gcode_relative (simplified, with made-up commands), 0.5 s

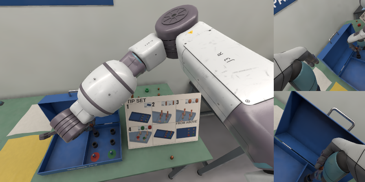R 531 189 129, 4 -2 -100, 100 6 3, 5, tips 21 45 153, 30 67 154, 5 75 154. L 487 496 356, 1 1 -100, -90 44 -1, 119, tips 22 14 152, 30 -130 154, 6 -130 154. Base. Head -10 42. Camera 199 -14 649, 73 -13 -67, -17 -98 0

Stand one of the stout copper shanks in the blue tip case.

T1 G91 G1 X-0.2 Y1.2 Z-9.9 A-0.3 B-0.8 C0.0 S0.0
